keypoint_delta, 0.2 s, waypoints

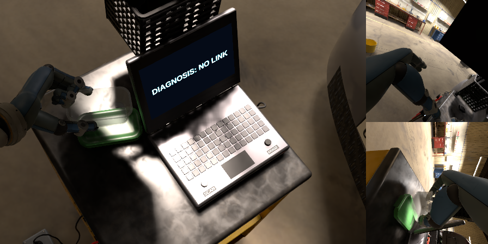R -164 962 515, 78 60 17, -20 -1 98, 47, tips 27 25 198, 27 125 200, 11 72 101, -19 68 90. L -532 721 642, 86 51 9, 14 -6 -99, 154, tips 26 17 196, 37 -167 199, 7 -168 200, -22 -169 194. Camera 1988, 7 89 45, 100 -8 0

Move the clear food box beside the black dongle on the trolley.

R513503436497499509504500480t501515498i501485499m500500500r500499501 L500500500500500500500500500
